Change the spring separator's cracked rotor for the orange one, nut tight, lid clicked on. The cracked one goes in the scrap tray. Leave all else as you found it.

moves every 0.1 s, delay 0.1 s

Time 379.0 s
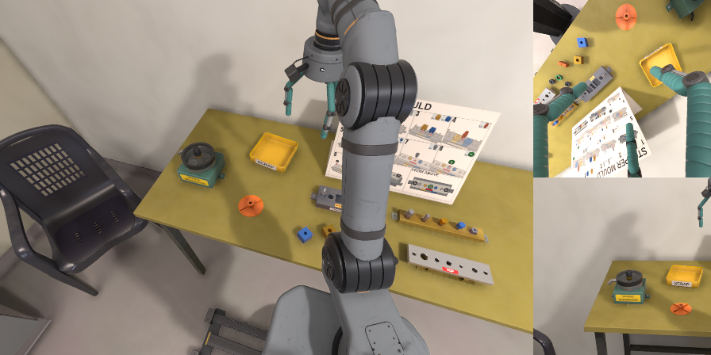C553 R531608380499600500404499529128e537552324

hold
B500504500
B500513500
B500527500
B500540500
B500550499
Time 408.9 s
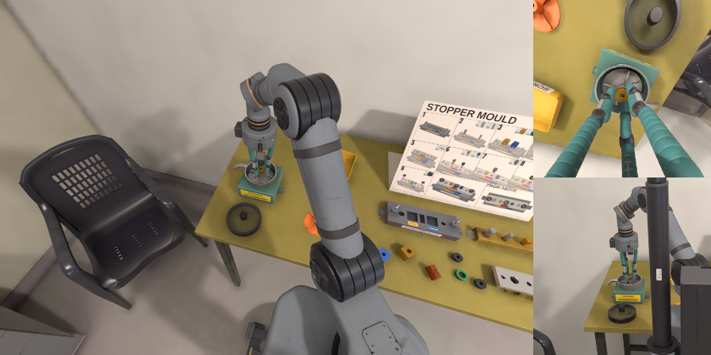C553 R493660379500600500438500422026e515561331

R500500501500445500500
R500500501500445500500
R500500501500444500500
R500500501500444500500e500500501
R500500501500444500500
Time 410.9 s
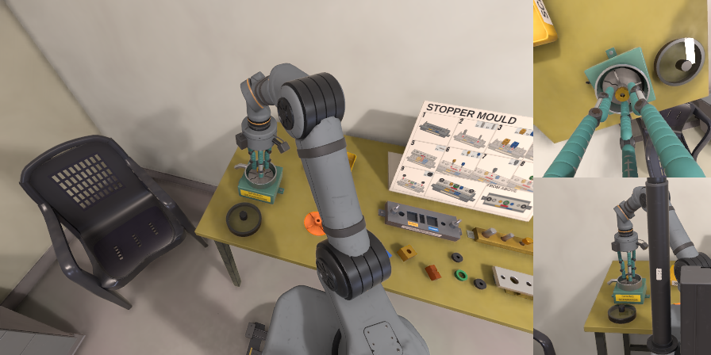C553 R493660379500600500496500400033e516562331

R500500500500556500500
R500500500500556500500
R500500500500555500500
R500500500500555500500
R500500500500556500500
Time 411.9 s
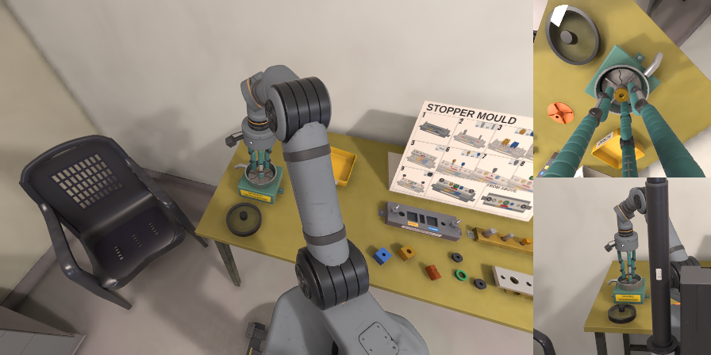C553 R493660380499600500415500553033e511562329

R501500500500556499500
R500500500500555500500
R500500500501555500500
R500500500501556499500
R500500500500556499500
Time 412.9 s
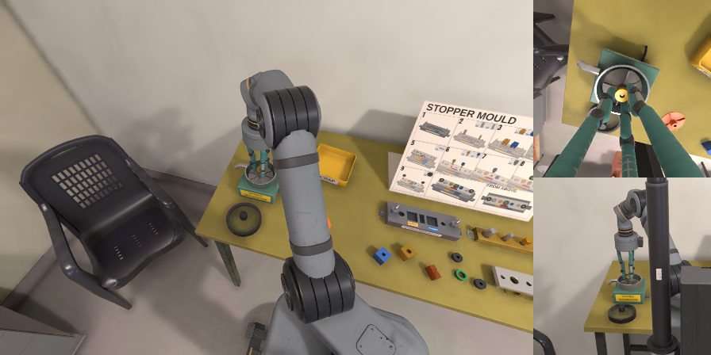C553 R493660379500600500569500573027e507564327

R500500500500451500500
R500500500500445500500
R500500500500444500500
R500500500500444500500
R500500501500445500500
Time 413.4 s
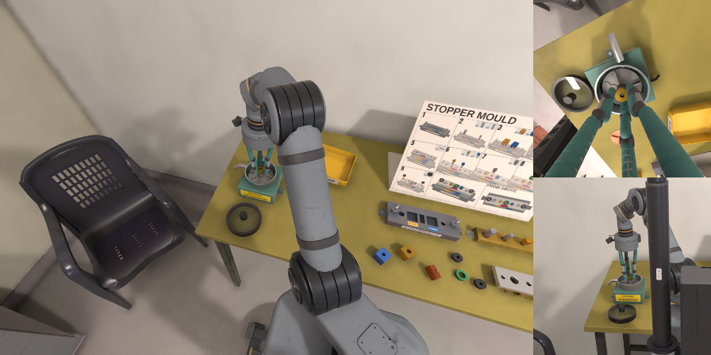C553 R493660379500600500483500599026e509563328

R500500501500445500500
R500500501500444500500
R500500501500444500500
R500500501500444500500
R500500501500445500500
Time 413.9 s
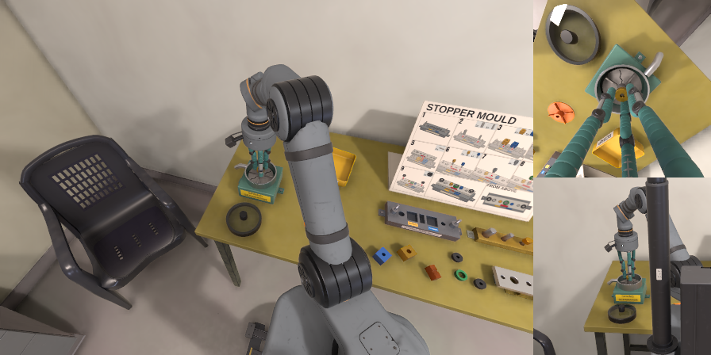C553 R493660379500600500406500535026e512562329

R500500501500445500500
R500500501500444500500
R500500501500444500500
R500500501500444500500
R500500501500444500500e500501501
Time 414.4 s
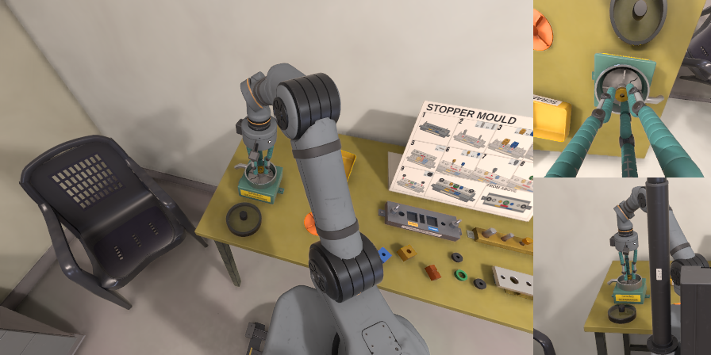C553 R493660379500600500423500436026e515561330

R500500501500445500500
R500500501500445500500
R500500501500444500500
R500500501500444500500
R500500501500445500500
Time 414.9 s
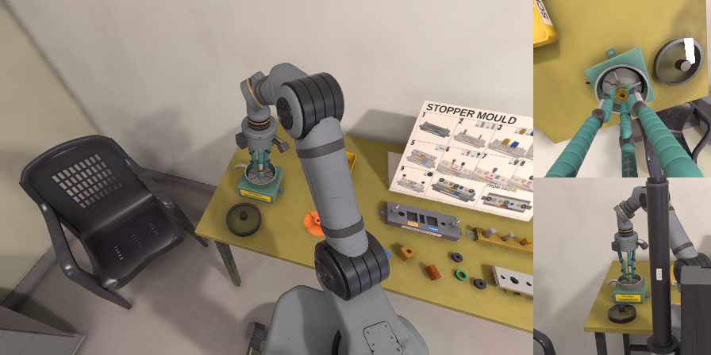C553 R493660379500600500517500401026e516562331

R500500501500445500500
R500500501500444500500
R500500501500448500500
R500500501500467500500
hold
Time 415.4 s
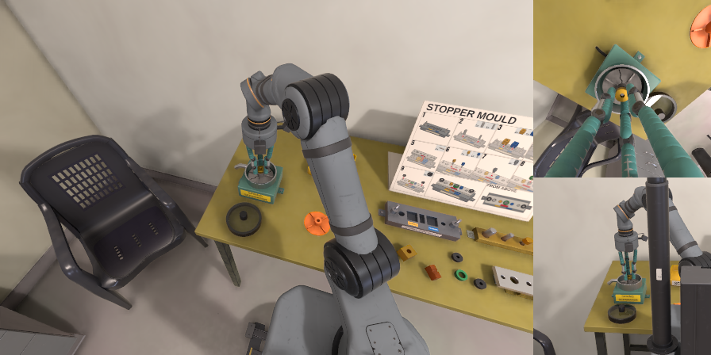C553 R493660379500600500591500459026e518562332

hold
hold
R500500501500509500510
R500500501500520500507
R500500501500536500500
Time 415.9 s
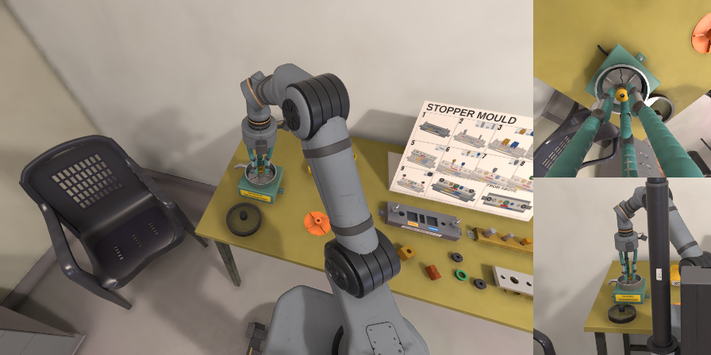C553 R493660379500600500589500455028e518563332

R500500500500549500500
R499500499500555500500
R499500499500556499500
R500500500500556499500
R500500500500555500500
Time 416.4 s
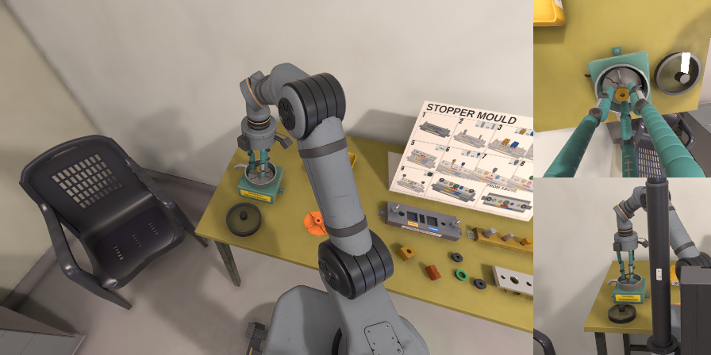C553 R493660379500600500516500401033e517562331

R501500500500555500500
R500500500500556500500
R500500500501556500500
R500500499501556500500
R500500499500556500500e492500497
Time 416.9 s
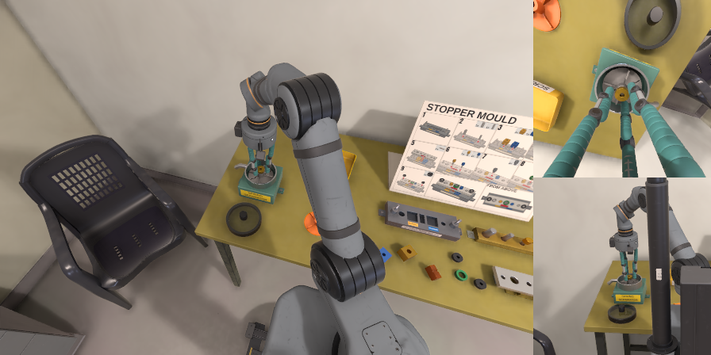C553 R494660379500600500423500436033e515561331

R500500500500555500500
R499500500500555500500
R500500500500556500500
R501500500500556500500
R500500500500555500500
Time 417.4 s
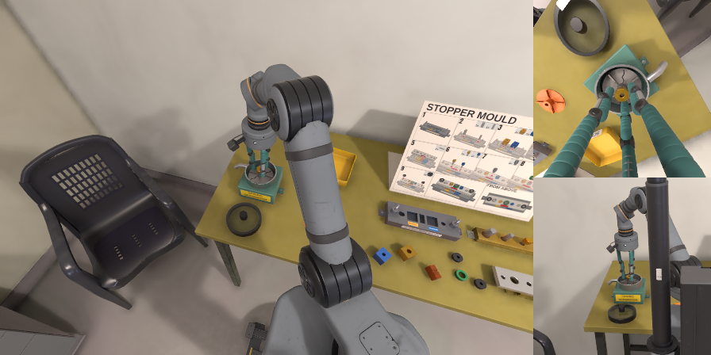C553 R493660379500600500406500535033e512562329

R499500500500555500500
R500500500500556499500
R500500500500556499500
R500500500501556500500
R500500500501555500500
